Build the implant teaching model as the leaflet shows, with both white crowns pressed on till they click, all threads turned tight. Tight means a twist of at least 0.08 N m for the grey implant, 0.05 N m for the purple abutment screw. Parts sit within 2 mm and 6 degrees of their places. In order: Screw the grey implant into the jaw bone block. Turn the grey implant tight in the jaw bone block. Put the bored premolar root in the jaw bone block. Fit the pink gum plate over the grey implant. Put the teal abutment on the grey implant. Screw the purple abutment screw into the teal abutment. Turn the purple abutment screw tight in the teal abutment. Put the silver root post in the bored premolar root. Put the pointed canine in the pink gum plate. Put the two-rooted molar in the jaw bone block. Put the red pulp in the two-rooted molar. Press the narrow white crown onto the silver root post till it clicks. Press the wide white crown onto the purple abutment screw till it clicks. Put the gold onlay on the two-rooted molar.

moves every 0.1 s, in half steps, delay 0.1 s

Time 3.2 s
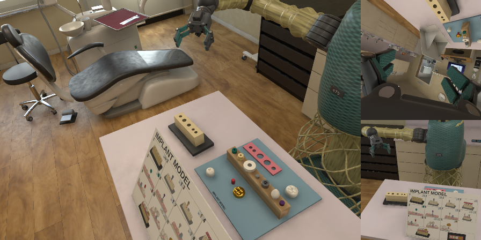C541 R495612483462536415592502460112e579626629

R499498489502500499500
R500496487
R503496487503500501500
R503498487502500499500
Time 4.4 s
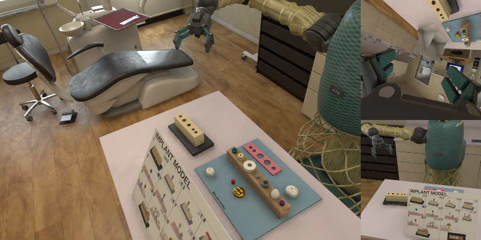C541 R495611476464539415592502461112e576614626

R493496499504504498500
R496496496504504498500
R498498492e502470495
R498500492502500499500e499474494
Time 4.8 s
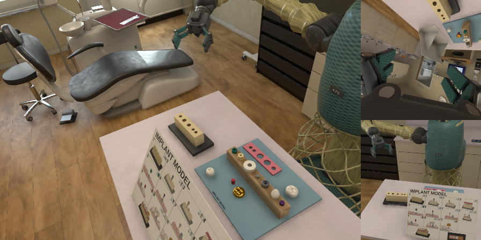C541 R493611476462541417591502459112e578604625

R498498492502500499500e499474494
R500498491e499480494
R502498490502500499500e498478492
R500498491
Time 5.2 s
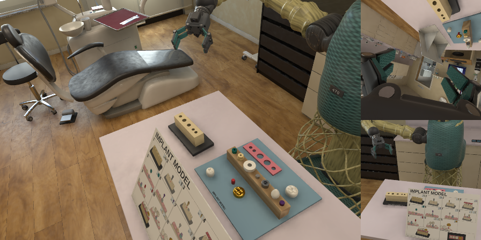C541 R493611474463542417591502459112e578599624

R497498490502500499500
R499498489
R500498491e501476493
R500498491502500499500e501476493
